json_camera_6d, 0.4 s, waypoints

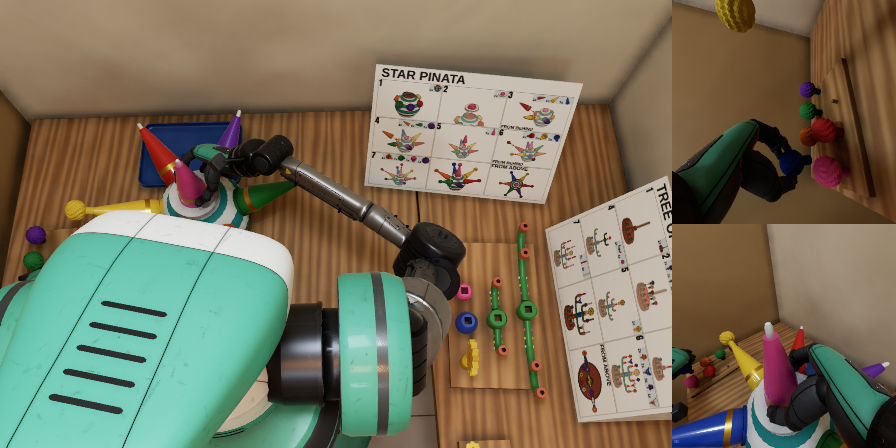R -286 -70 1220, -53 65 54, -59 -74 31, 48, tips 16 13 124, 24 75 125, 7 77 125, -10 43 56, -22 42 50. L -607 159 1247, -64 50 58, 57 82 -7, 27, tips 15 -25 124, 24 -69 125, 6 -66 125, -9 -41 57, -22 -41 52. Base. Camera 1312, 0 -38 -92
{"right": {"position": [-0.286, -0.070, 1.220], "rotation": [-0.606, 0.157, -0.780, -0.595, -0.741, 0.313], "gripper": 0.048, "thumb": [0.016, 0.013, 0.124], "index": [0.024, 0.075, 0.125], "middle": [0.007, 0.077, 0.125], "ring": [-0.010, 0.043, 0.056], "little": [-0.022, 0.042, 0.050]}, "left": {"position": [-0.607, 0.159, 1.247], "rotation": [0.512, -0.284, 0.811, 0.571, 0.818, -0.075], "gripper": 0.027, "thumb": [0.015, -0.025, 0.124], "index": [0.024, -0.069, 0.125], "middle": [0.006, -0.066, 0.125], "ring": [-0.009, -0.041, 0.057], "little": [-0.022, -0.041, 0.052]}, "base": [0.000, 0.000, 0.000]}

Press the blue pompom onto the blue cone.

{"right": {"position": [-0.286, -0.069, 1.224], "rotation": [-0.607, 0.159, -0.779, -0.595, -0.741, 0.312], "gripper": 0.033, "thumb": [0.013, 0.040, 0.119], "index": [0.022, 0.063, 0.123], "middle": [0.007, 0.066, 0.123], "ring": [-0.010, 0.043, 0.056], "little": [-0.022, 0.042, 0.050]}, "left": {"position": [-0.582, 0.150, 1.240], "rotation": [0.557, -0.219, 0.801, 0.304, 0.952, 0.050], "gripper": 0.013, "thumb": [0.018, -0.053, 0.114], "index": [0.021, -0.053, 0.120], "middle": [0.006, -0.052, 0.119], "ring": [-0.010, -0.043, 0.056], "little": [-0.021, -0.042, 0.051]}, "base": [0.000, 0.000, -0.001]}
